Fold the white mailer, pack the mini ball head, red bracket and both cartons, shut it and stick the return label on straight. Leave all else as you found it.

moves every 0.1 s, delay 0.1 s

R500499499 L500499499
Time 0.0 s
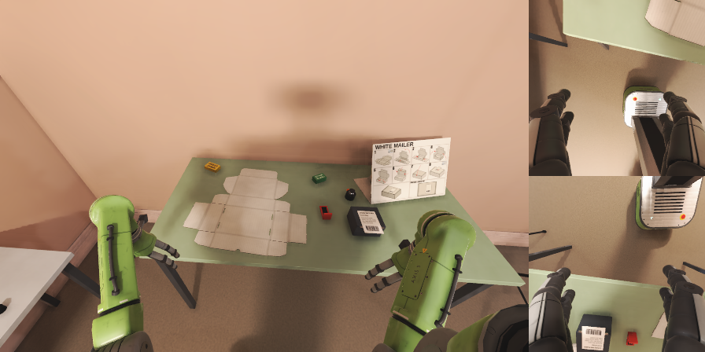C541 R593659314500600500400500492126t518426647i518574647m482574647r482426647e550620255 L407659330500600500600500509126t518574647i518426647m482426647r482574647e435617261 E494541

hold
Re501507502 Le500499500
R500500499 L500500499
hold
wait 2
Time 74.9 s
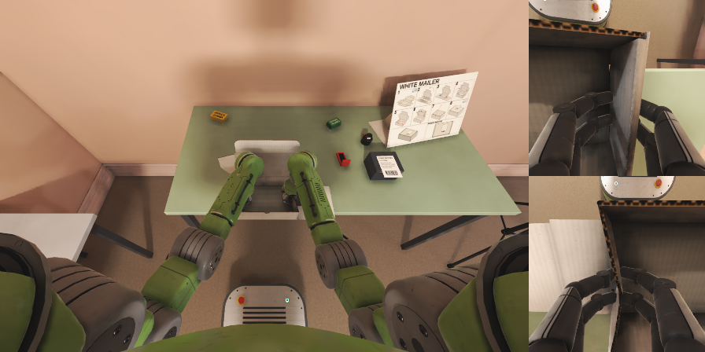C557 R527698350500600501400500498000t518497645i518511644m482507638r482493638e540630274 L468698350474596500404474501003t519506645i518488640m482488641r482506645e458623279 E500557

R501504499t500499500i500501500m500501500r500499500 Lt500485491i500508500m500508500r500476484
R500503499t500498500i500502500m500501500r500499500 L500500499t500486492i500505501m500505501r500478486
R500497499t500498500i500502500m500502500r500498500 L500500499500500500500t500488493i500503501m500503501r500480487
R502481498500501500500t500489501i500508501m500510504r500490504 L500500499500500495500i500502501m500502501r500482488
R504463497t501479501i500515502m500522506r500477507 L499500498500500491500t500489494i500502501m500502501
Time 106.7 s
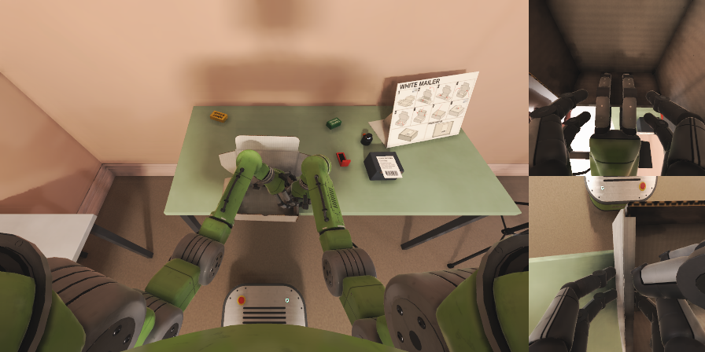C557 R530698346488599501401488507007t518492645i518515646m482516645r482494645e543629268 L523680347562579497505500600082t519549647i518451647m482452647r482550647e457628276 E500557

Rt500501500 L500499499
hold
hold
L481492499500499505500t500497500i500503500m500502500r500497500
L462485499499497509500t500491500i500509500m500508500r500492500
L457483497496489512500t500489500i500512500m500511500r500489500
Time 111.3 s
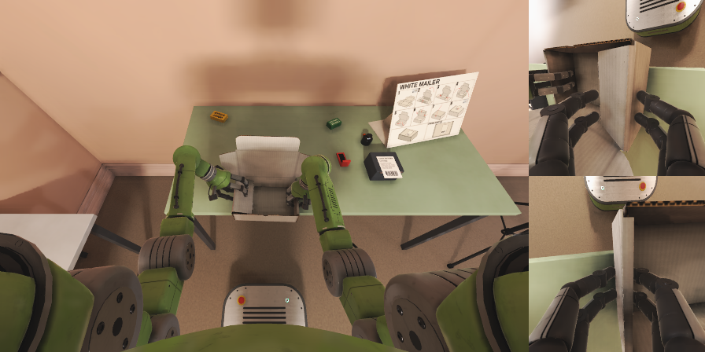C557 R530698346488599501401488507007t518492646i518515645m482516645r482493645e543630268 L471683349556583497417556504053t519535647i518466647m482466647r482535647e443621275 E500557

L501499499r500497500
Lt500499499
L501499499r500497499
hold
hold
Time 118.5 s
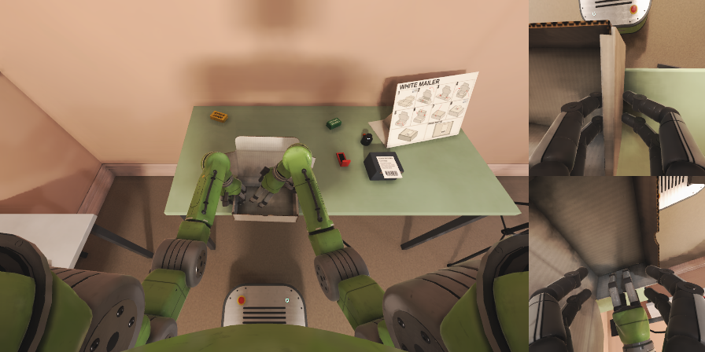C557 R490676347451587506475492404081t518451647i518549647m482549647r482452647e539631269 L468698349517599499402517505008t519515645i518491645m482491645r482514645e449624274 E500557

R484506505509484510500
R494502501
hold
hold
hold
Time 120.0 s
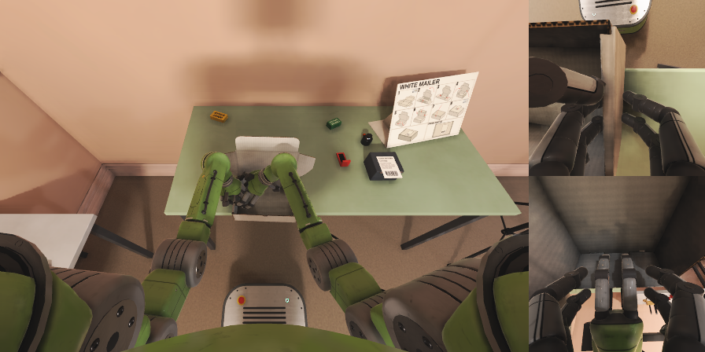C557 R473684349438579503495500400081t518451647i518549647m482550646r482452647e536633273 L468698349517599499402517505008t519515645i518491645m482492645r482514645e449624274 E500557

R501511497r500499500
R500512497
R499509498
R500505499m500499500
hold
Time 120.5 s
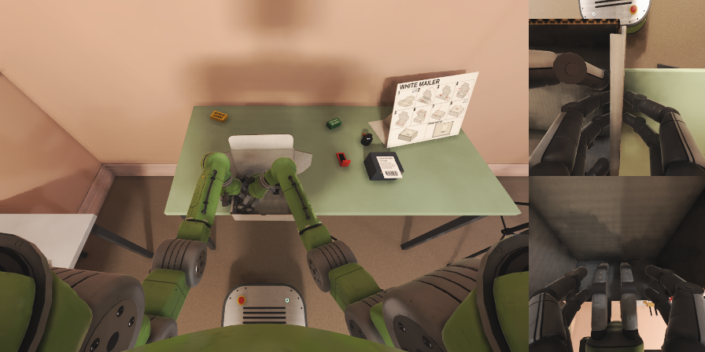C557 R474689348439579503495500400081t518451647i518549647m482549646r482451647e536634272 L468698349517599499402517505007t519515646i518492645m482492645r482515645e449624274 E500557

Li500501500
hold
Rr500500499
R502498499 Lm500501499
R504497500 Li500502499
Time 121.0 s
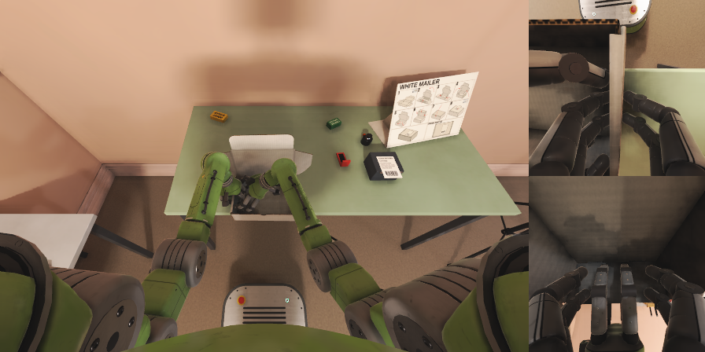C557 R474689348439579503495500400081t518451647i518549647m482549646r482451646e536634272 L468698349517599499402517505008t519515646i518492645m482492645r482515645e449624274 E500557

R505495501
R505493500 Lr500497499
R503489500r500500501
R500486500
R497486500
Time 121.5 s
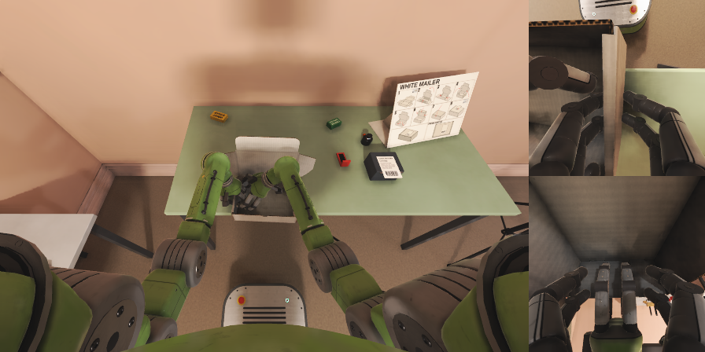C557 R476685348439579503494500400081t518451647i518549647m482549646r482451646e537633272 L468698349517599499402517505008t519515646i518492645m482491645r482514645e449624274 E500557

R495489499
R494493499
R493497500
hold
R499500499
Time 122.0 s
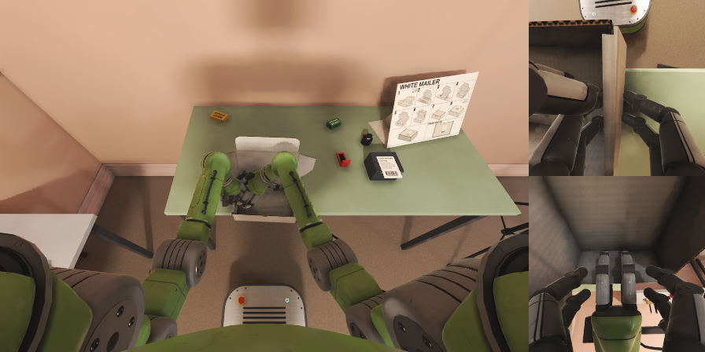C557 R473681349439579503495500400081t518451647i518549647m482549646r482451647e535632273 L468698349517599499402517505008t519515646i518492645m482491645r482514645e449624274 E500557

hold
hold
R500502499
R499506499500501500500
R499508499
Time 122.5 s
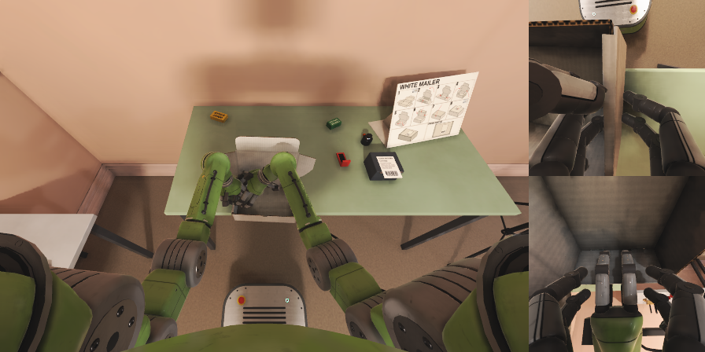C557 R473683349439579503494500400081t518451647i518549647m482549646r482451647e535632273 L468698349517599499402517505008t519515646i518492645m482491645r482514645e449624274 E500557

R500509498
R501510497
R501513497
R501513497m500500501
hold
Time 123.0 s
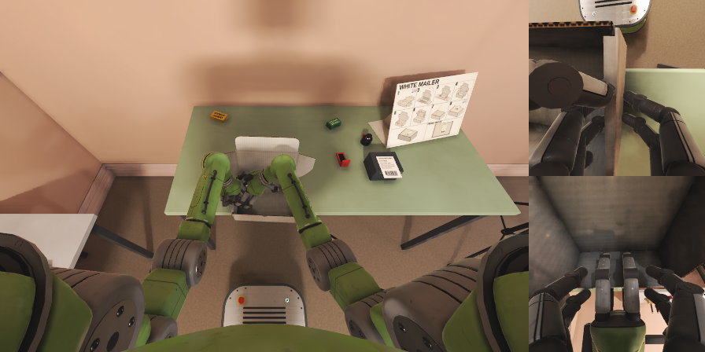C557 R472684350437578504494501400081t518451647i518549647m482549646r482452646e535633274 L468698350517599499402517505008t519515646i518492645m482491645r482515645e449625275 E500557

Lm500502500
hold
hold
Rm500499502r500498501 L500501500t500496499i500506498m500505498r500493498
L500502500t500488494i500517491m500517491r500481491
L500503500t500479488i500529481m500529481r500469482
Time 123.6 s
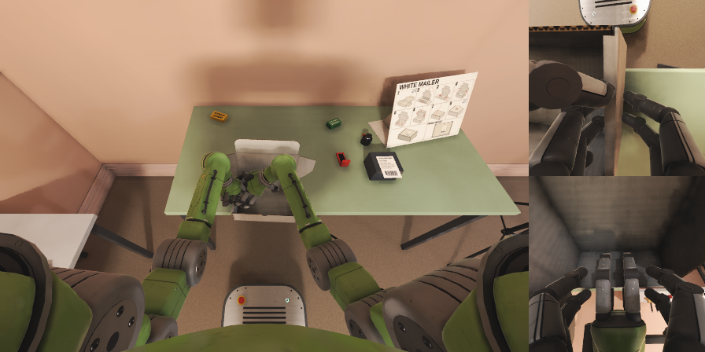C557 R472684350437577504494500400081t518451647i518549647m482550646r482452646e535633274 L468698350517599499402517505006t519515645i518492645m482492645r482514645e449625275 E500557

Rm500499502 L500503500t500477487i500533478m500533478r500466479
Rr500498500 L500503500i500532478
R501513496 L501504500m500532479r500467481
Rm500499501
Rr500498500
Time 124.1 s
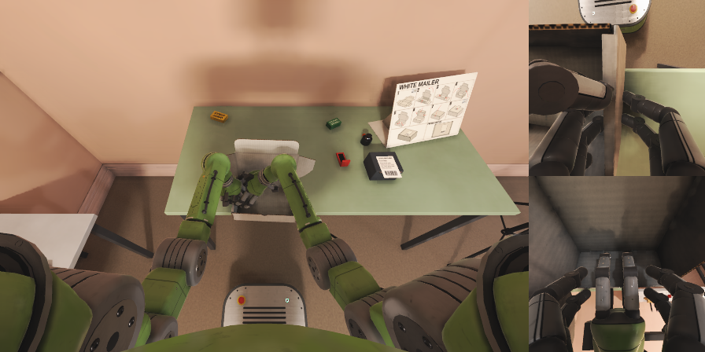C557 R472684350437577504494500400081t518451647i518549647m482549647r482451646e535633275 L468698350517599500402517505003t519513644i518494644m482493644r482512644e449625275 E500557

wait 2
R501511497r500498501 Lt500474485i500537472m500537472r500462475
R500509497 Lt500473484i500539470m500539470r500460473
R500508498
R500507498500500498500m500500501
R500505499
R500504499 L501504499
R500506498
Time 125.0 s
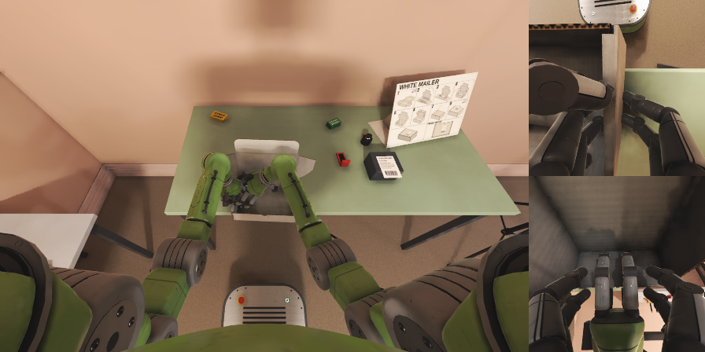C557 R472684350437578504494500400081t518451647i518549647m482548647r482451647e535633274 L468698350517599499402517505003t519512644i518494644m482493644r482512643e449625275 E500557

R500509497m500501500
R500512497
R501514496r500498500
R501517495
R501519495
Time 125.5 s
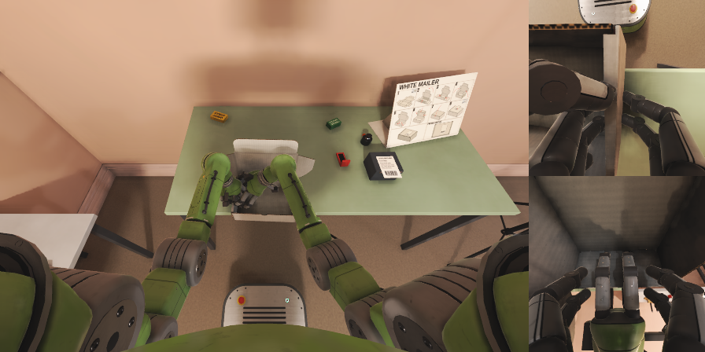C557 R472684350437577504494500400081t518451647i518549647m482549646r482451647e536633274 L468699350517599500402517505003t519512644i518494644m482494644r482512644e449625275 E500557

hold
R502519495
hold
Rm500501502
Lt500475486i500537472m500536473r500463476
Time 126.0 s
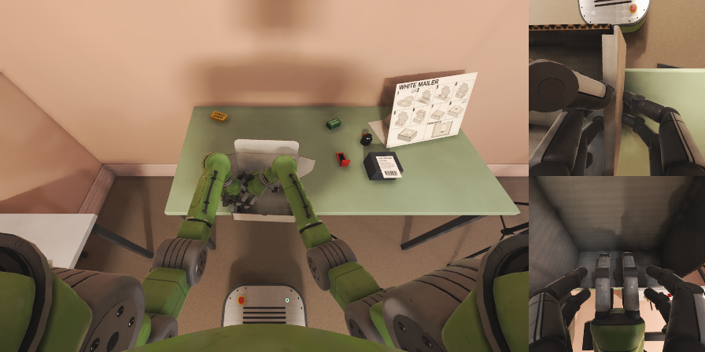C557 R472684350436576504494500400081t518451647i518549647m482549646r482451646e536633275 L468699350517599500402517505003t519512644i518494644m482494644r482512644e449625276 E500557

Lt500481490i500530480m500530480r500470483
Lt500487494i500522487m500522487r500478490
Lt500492498i500515493m500515493r500485495
Rm500501502 Lt500495499i500511495m500511495r500489497
Rr500498501 L500505500t500496499i500508496m500508496r500492497
Lt500497499i500506497m500506497r500493498
Lt500498500i500505498m500505498r500495499
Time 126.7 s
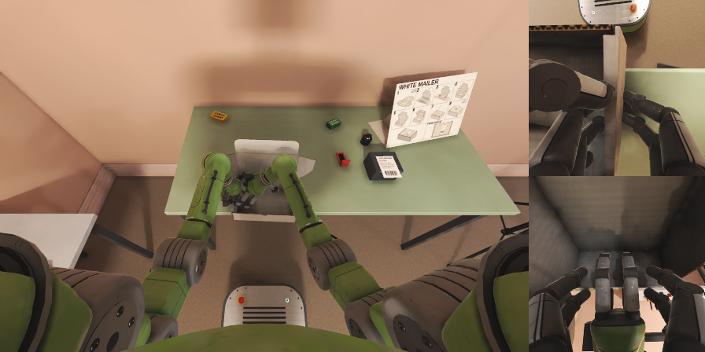C557 R472684350436576504494500400081t518451647i518549647m482549646r482451646e536633275 L468698351517599500402517505005t519514645i518493644m482492644r482513644e449625276 E500557

Rm500501502 Lt500499500i500505498m500504498r500496499
Li500504499m500504499r500497500
R500518495 Lt500499500i500503499m500503499
R500517495m500502502 Lt500499500i500502499m500502499r500498500
R501511495 L500503500t500499500i500501500m500501500r500499500
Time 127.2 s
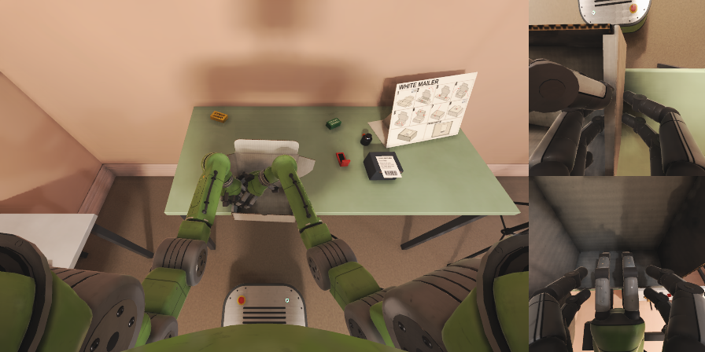C557 R472684350436576504494500400081t518451647i518549647m482549646r482451646e535633275 L468699350517599500402517505007t519515645i518492645m482492645r482514645e449625276 E500557

R501503496 Lt500500499i500499500m500499500r500500499
R501496498 L500502500t500501500i500499500m500499500r500501500
R504488499500500497500 L500500499t500502500i500498500m500498500r500502500
R516480498501500495500r500501500 Lt500503500i500498500m500498500r500503500
R530478495500502492500m500500499 L501497498t500506500i500492500m500492500r500506500
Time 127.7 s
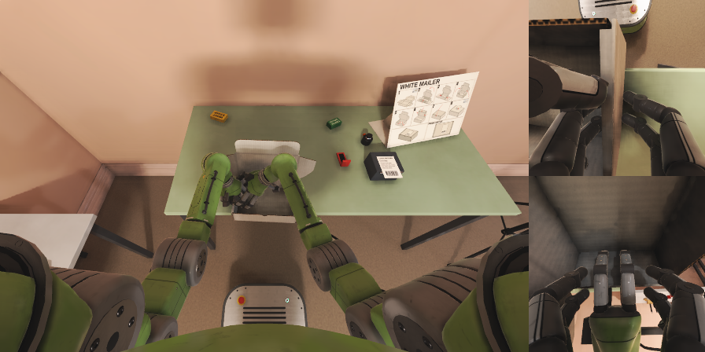C557 R474681348439579503494499400081t518451647i518549647m482550648r482449647e536632272 L468699349517599499402517505010t519516645i518490645m482490645r482516645e449625273 E500557

R538480492496508490500m500499498r500502499 L501497498t500512501i500483501m500483501r500513501
R540484491493515488500 L500494499t500517501i500478501m500478501r500518501
R540487491490523486500 L500479499500500503500t500513501i500482501r500514501
R540488490487528484500e503495494 L500462499500500506500t500507501r500508501
R539488489486530484500e502491496 L501453498501501508500e502491500
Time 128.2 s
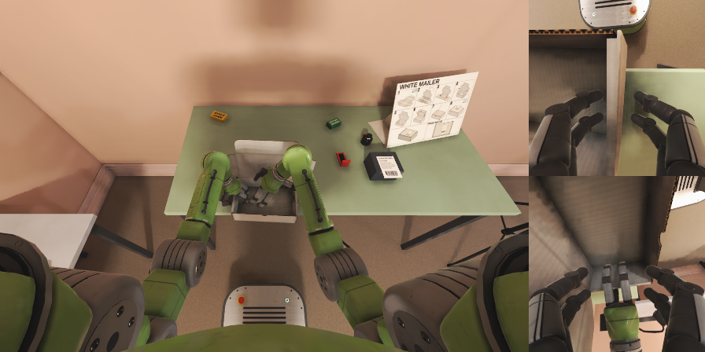C557 R494672344457590507468492406081t518451647i518549647m482549646r482451646e539629266 L468693349515599499401515505049t519534646i518469646m482469646r482533646e449622273 E500557

R539489491487530485500 L504456498501501508500m500498500
R542492497487531487500 L515469498502500506500
R545495506488530489500 L529483499503500505500
R549499519491530492500 L538494499505500504500
R553503530493530495500 L541500501506500503500
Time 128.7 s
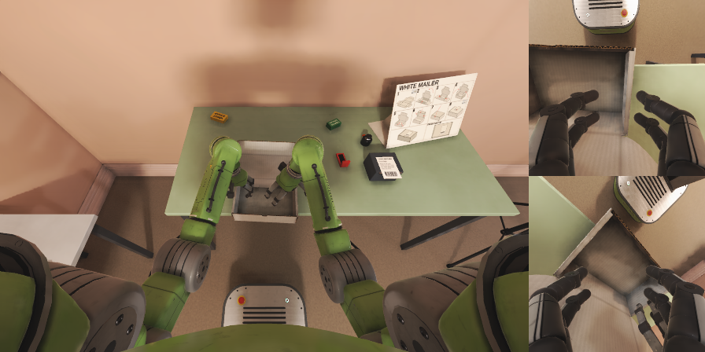C557 R517669344481598502422486439081t518451647i518549647m482549646r482451646e541624270 L476678349503600504400503506052t519535647i518466646m482466646r482535646e454620272 E500557

R555506535494530498500e506495518 L537512503508500502500e511502498
R556506537495530498500e514490536 L530522507510500501500
R555506538495530498500e517489539 L524531509512500499500e503509498
R551505535496528498500 L520534511513500499500
R533503522498518498500 L518535511513500499500
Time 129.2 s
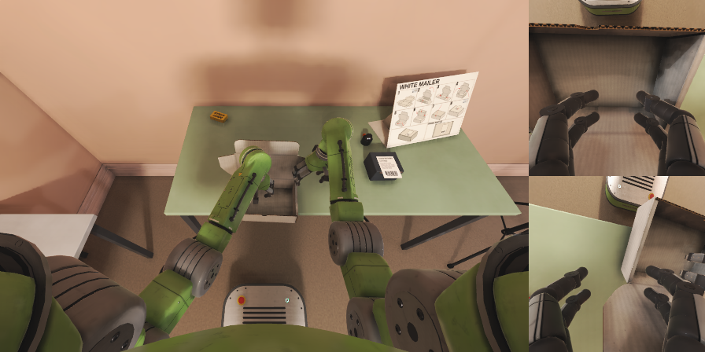C557 R545672362485599500402485490081t518451647i518549647m482549646r482451646e549617287 L492687352501598520400500506052t519535647i518466646m482466646r482535646e458623270 E500557

R513501508500507499500 L516533512512500499500
Re501500501 L511523514509500499500e504514504
L505511516
L500503521503500499500
L498502526501499499500i500498501
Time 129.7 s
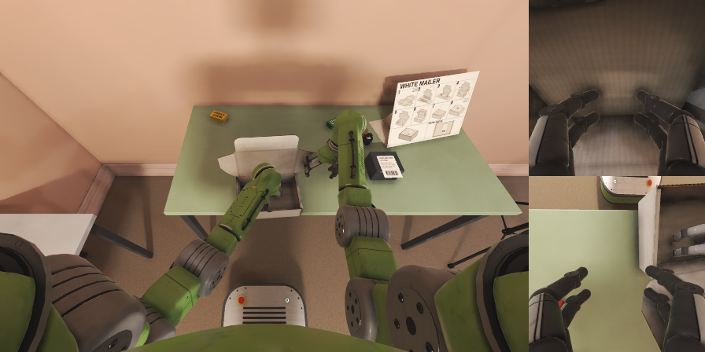C557 R551671366486599500401486501081t518451647i518549647m482549646r482451646e550616290 L499697361501594533400500506052t519535647i518467646m482466646r482535646e461626274 E500557

R499500500 L498502529501498500500
L498502531500497500500
L498502531
L497500527500498500500
L495487507496498500500i500498501
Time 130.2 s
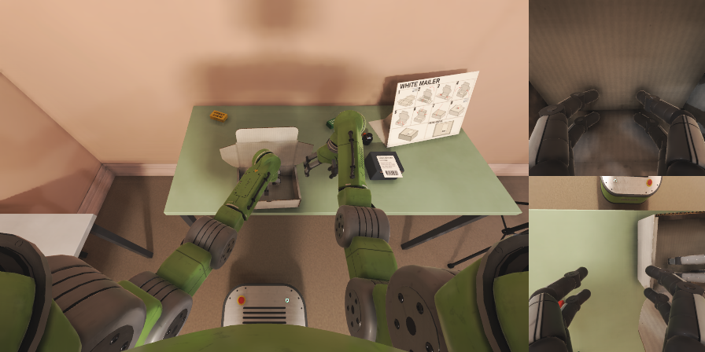C557 R551672366486599500401486501081t518451647i518549647m482549646r482451646e550616289 L498697377501594533400500502053t518534647i518466646m482466646r482534646e466621289 E500557

L493472486491499499500
L484459478487500498500i500500501
L473454479484501497500i500501500
L466451483482501496500
L465454486482501495500
